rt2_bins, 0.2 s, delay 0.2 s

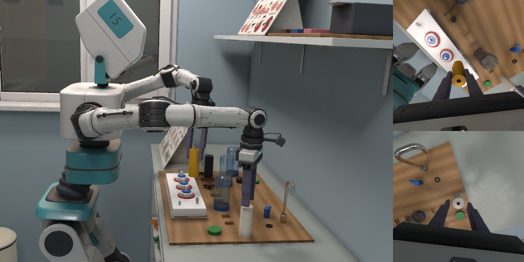R 556 -388 133, 0 0 -100, -43 -90 0, 52. L 413 -113 190, -8 -15 -99, 89 -46 -1, 37. Base. Camera 252 -1618 619, 11 97 -22, 99 -10 5

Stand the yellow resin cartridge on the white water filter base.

0 128 128 128 128 128 128 152 123 121 125 128 128 128 200 128 128 128
